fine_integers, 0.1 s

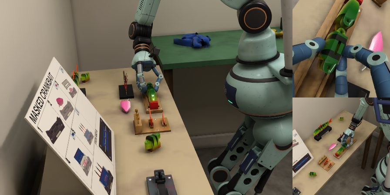R 398 73 886, 0 71 -71, 100 6 5, 20, tips 0 -34 147, 7 5 146, -10 6 147. Base. Camera 478 1419 1398, -5 -93 -38, -100 8 -6
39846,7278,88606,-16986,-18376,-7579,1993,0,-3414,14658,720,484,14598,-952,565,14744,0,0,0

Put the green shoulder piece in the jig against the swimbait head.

39746,8158,88652,-17002,-18388,-7576,550,0,-2904,14540,485,120,14448,-796,362,14651,11,0,0
